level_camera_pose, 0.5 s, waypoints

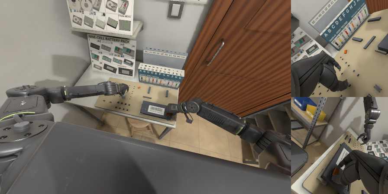R 159 636 229, 0 100 1, -97 0 24, 10, tips 13 22 105, 13 52 106, 5 38 53, -9 35 47, -18 35 43. L -148 621 391, 0 100 0, -41 0 -91, 23, tips 13 -15 104, 13 -64 105, 5 -37 62, -8 -34 56, -18 -33 50. Base. Head 12 60. Camera 695, 0 87 50, 100 0 0
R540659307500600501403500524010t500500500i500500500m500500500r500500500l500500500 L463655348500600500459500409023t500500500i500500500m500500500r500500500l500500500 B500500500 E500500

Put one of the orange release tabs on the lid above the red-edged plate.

R539661307500600501403500525000t501510498i502490497r500499501
